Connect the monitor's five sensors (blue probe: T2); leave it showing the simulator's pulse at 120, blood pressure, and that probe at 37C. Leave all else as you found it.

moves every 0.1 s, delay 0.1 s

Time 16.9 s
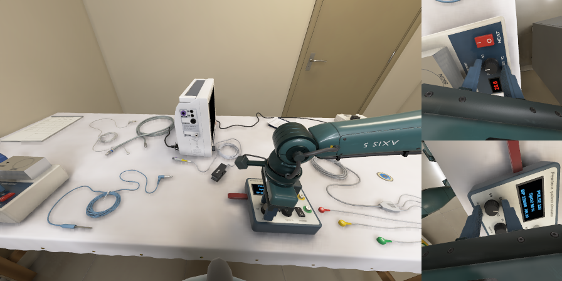C535 R538592302500600500516500599036e608518282 L349586307500600500453500412036e366540236

R500484500 L500484500
R500483500 L500483500
R500487500 L500486500
R500493500 L500492500
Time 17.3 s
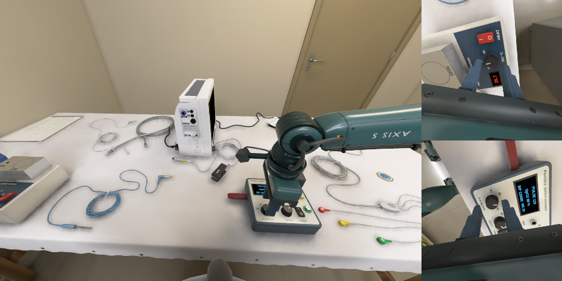C535 R538585302500600500516500599036e609516280 L349580307500600500453500412036e366540237

hold
hold
R500500500
hold
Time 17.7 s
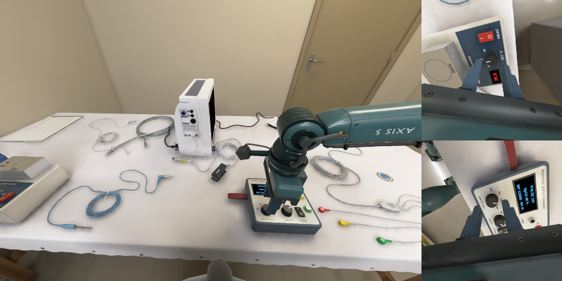C535 R538585302500600500516500599036e609515280 L349579307500600500453500412036e366540237

hold
L500501500
hold
hold
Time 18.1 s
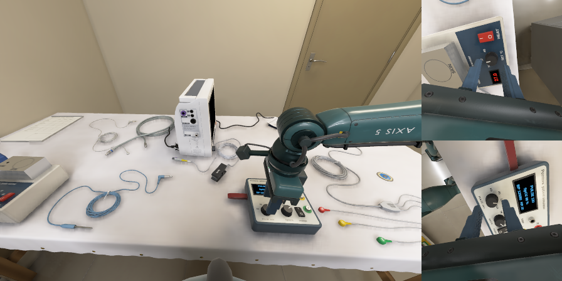C535 R538585302500600500516500599036e609515280 L349579307500600500453500412036e366540237

hold
R510501502500498500497 L500488500
R522502503500496500500e516504485 L504478500499499500492
R537504504500494500500e526509475 L522483496499495498500
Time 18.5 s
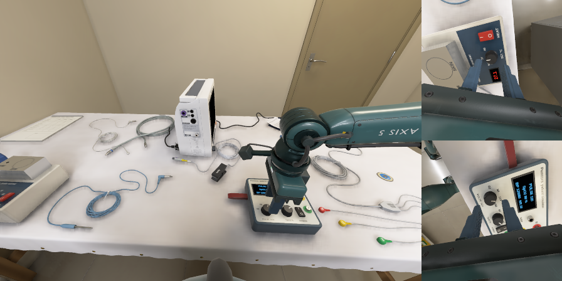C535 R543585303500600500513500599033e612516277 L350574307500600500453500412033e366540238

R548504506500491500500e532515467 L540497493498491496500
R554505506500490500500e533519462 L551510490497489493500e501502488
R556505507500490499500 L556520489496488490500
R556505507500490499500 L558525488495487484500
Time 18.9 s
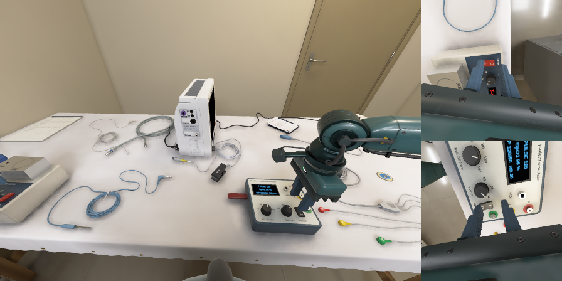C535 R568587306499600500497500600033e625524262 L373579303512599496469500405028e366540234

R553506506500490499500 L558526487494487478500
R541513504500492499500 L557524488494487473500
R526519503500495500500 L553523490494488472500
R512521502 L544522492496490475500
